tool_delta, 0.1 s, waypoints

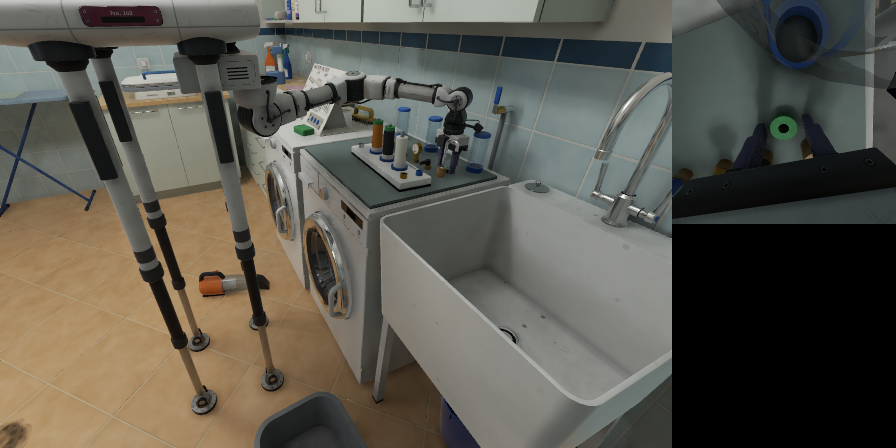R 378 431 1047, -1 100 0, 36 1 -93, 50. Base. Camera 1307, 0 53 85, 100 1 0

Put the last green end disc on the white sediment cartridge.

R500501500499500501450 B500500500
